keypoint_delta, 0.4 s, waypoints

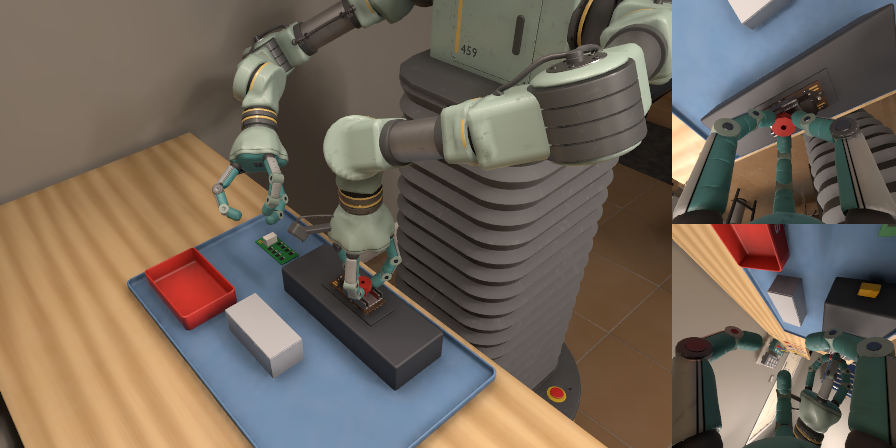R -150 570 740, -1 62 -79, 100 5 3, 52, tips 0 -34 135, 29 17 135, -29 17 135. L 14 621 640, 0 100 0, -64 0 77, 21, tips 0 18 146, 16 -9 146, -16 -9 146. Base. Camera 725, -3 62 78, 100 4 0

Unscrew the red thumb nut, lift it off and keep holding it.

R500500500496500500505500500t500500500i500500500m500500500 L501499500498501464498501536t500488495i483509491m516509492 B500500500
